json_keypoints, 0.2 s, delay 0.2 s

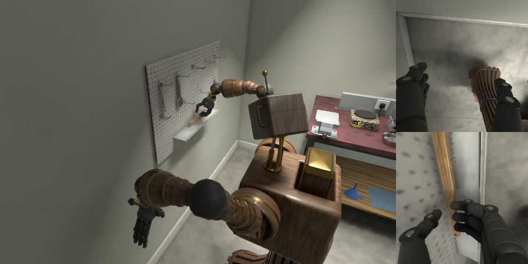R 650 -512 1020, 43 1 -90, -90 1 -43, 22, tips 0 -49 145, 23 -10 131, 0 -10 131, -23 -10 131. L 435 370 925, 0 0 -100, 0 -100 0, 126, tips 0 76 145, 23 -74 147, 0 -74 147, -23 -74 147. Camera -33 836 1750, 41 -76 -50, -88 -47 0
{"right": {"points": [599.0, -513.3, 1128.9, 669.5, -511.8, 1029.5, 631.4, -511.4, 1011.4], "thumb": [0.0, -49.5, 145.1], "index": [23.0, -9.6, 131.4], "middle": [0.0, -9.6, 131.4], "ring": [-23.0, -9.6, 131.4]}, "left": {"points": [435.5, 370.4, 1044.9, 435.3, 297.3, 924.9, 435.5, 443.4, 924.9], "thumb": [0.0, 75.8, 144.9], "index": [23.0, -74.1, 146.5], "middle": [0.0, -74.1, 146.5], "ring": [-23.0, -74.1, 146.5]}}

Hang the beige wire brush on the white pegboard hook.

{"right": {"points": [601.9, -513.3, 1124.2, 673.3, -512.1, 1025.5, 635.6, -512.8, 1007.2], "thumb": [0.0, -49.7, 145.2], "index": [23.0, -9.8, 130.9], "middle": [0.0, -9.8, 130.9], "ring": [-23.0, -9.8, 130.9]}, "left": {"points": [433.2, 368.3, 1045.9, 432.9, 295.2, 925.9, 433.3, 441.3, 925.9]}}
